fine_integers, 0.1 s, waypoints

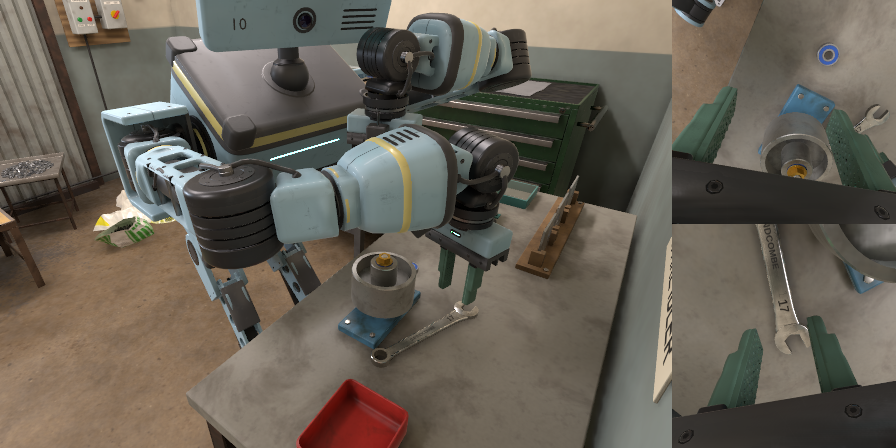R 533 5 929, 1 0 -100, -99 13 -1, 36. L 353 22 1038, 0 0 -100, 90 43 0, 70. Base. Camera 769 -451 1323, -65 57 -50, 67 74 -1
53327,472,92936,-20724,23514,-26,3600,35272,2238,103771,-16816,-26520,-8,7000,0,0,0

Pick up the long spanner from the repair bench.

53327,472,87936,-20651,23671,28,3600,35290,2255,103769,-16649,-26598,7,7000,-48,21,-1
